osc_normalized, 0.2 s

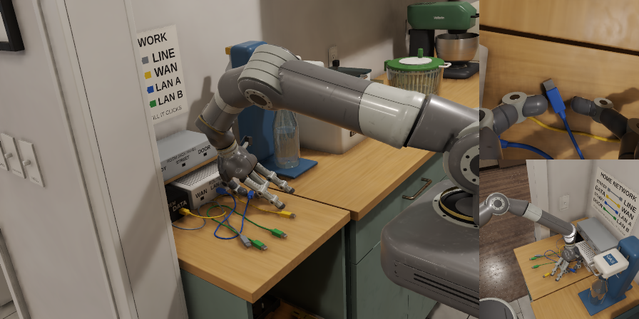R 736 -109 7, -3 -36 -93, -98 -15 9, 27, tips 0 -26 157, 30 124 158, 0 25 160, -30 124 157. Base. Camera -203 773 662, 68 -62 -38, -70 -71 -10

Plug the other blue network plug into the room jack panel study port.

[-0.001, 0.005, -0.005, 0.000, 0.000, 0.000, 0.63, 0.000, 0.000, 0.000, 0.000, 0.000, 0.000, 0.000, 0.000, 0.000, 0.000, 0.000, 0.000, 0.000, 0.000, 0.000]
